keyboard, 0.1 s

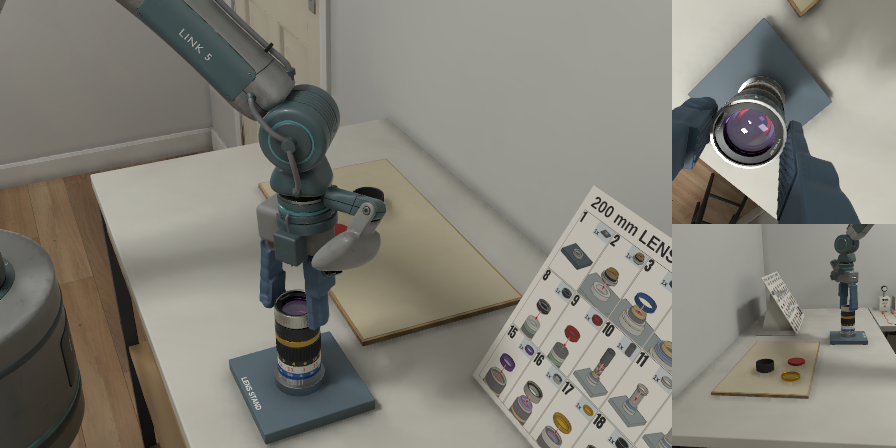R -29 616 777, 4 100 -2, 82 -5 -57, 55. Base. Camera 757, 0 53 85, 100 0 0

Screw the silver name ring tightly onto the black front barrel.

> a5 s3 e12 x13
